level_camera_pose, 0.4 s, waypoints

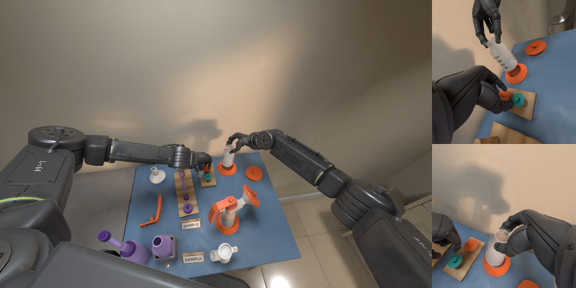R 63 568 462, -54 84 -11, -19 1 98, 26, tips 14 24 104, 20 61 105, 5 62 105, -9 35 47, -18 35 43. L -41 624 392, 7 100 -6, -56 -1 -83, 13, tips 12 -21 104, 13 -57 105, 5 -37 63, -8 -34 56, -18 -33 51. Base. Camera 725, 0 76 65, 100 0 0
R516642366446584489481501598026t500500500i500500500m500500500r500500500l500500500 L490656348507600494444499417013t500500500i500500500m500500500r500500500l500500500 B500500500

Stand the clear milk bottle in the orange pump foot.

R515655366454589497481493598011t503532485i498480494m499482493 Lt500499500
